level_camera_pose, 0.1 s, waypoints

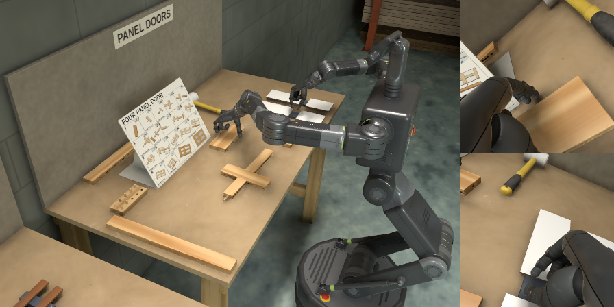R 326 1033 1907, -15 95 -27, -87 0 50, 3, tips 15 33 125, 16 60 126, 6 43 74, -10 40 66, -22 39 59. L 6 1071 1725, 0 100 0, 90 0 -43, 96, tips 15 9 124, 24 -102 125, 6 -102 125, -10 -40 66, -21 -39 60. Base. Camera 1100, 1 57 82, 100 -1 0
R581758727485595473413500550003t500500500i500500500m500500500r500500500l500500500 L502768681500600500590500457096t500500500i500500500m500500500r500500500l500500500 B500500500

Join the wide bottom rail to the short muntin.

L502771681500600501590500457096r500500499 B500499500
